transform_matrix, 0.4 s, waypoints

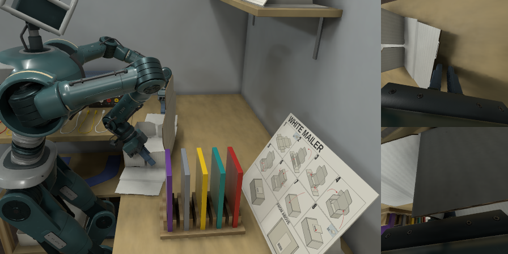R 366 -62 33, 60 -16 -78, 27 96 1, 2. L 457 336 31, -12 -48 -87, 22 84 -50, 13. Base. Camera 294 -1061 664, 19 88 -44, 98 -20 2
right matrix: -0.753 0.270 0.599 0.366 0.217 0.963 -0.161 -0.062 -0.621 0.009 -0.784 0.033; gripper: 0.002
left matrix: -0.967 0.223 -0.125 0.457 0.256 0.837 -0.483 0.336 -0.003 -0.499 -0.867 0.031; gripper: 0.013
base: 0.000 0.000 0.000

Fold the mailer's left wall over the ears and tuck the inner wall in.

right matrix: -0.732 0.270 0.625 0.365 0.209 0.963 -0.171 -0.063 -0.648 0.006 -0.762 0.029; gripper: 0.000
left matrix: -0.966 0.226 -0.122 0.454 0.257 0.835 -0.486 0.327 -0.008 -0.501 -0.865 0.032
